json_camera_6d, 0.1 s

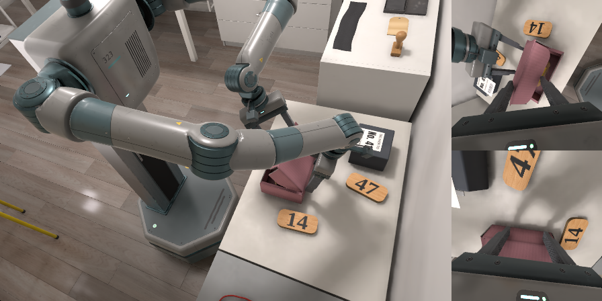R 281 80 974, -3 49 87, -40 79 -46, 90. L 181 -27 944, 54 62 57, -84 41 35, 74. Base. Camera 930, -17 -56 -81
{"right": {"position": [0.281, 0.080, 0.974], "rotation": [0.917, 0.362, -0.169, -0.398, 0.791, -0.465], "gripper": 0.090}, "left": {"position": [0.181, -0.027, 0.944], "rotation": [0.018, 0.670, -0.742, -0.841, 0.411, 0.351], "gripper": 0.074}, "base": [0.000, 0.000, 0.000]}

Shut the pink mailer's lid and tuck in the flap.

{"right": {"position": [0.281, 0.080, 0.975], "rotation": [0.917, 0.363, -0.168, -0.398, 0.791, -0.465], "gripper": 0.090}, "left": {"position": [0.182, -0.014, 0.966], "rotation": [0.026, 0.682, -0.731, -0.853, 0.396, 0.339], "gripper": 0.073}, "base": [0.000, 0.000, 0.000]}
